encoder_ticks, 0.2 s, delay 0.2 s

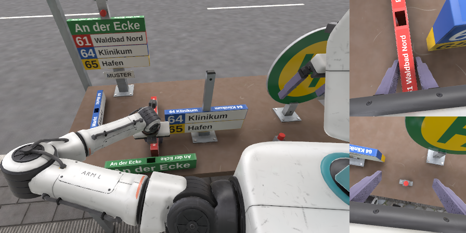R joints 146 35 -122 108 -62 69 -129, 467 -134 266, 34 10 -94, 19 -98 -3, 128. L joints -42 98 27 126 64 -60 58, 430 388 23, 40 6 -91, 15 -99 0, 40. Torso joints 211. Base. Camera -77 256 664, 72 6 -69, 7 -100 -2
3705,2447,665,3279,1344,2830,579,128,1569,3158,2358,3486,2781,1361,2710,40,211,0,0,2048

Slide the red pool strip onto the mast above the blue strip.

3705,2448,665,3280,1344,2830,579,128,1578,3153,2361,3488,2789,1351,2703,0,211,0,0,2048
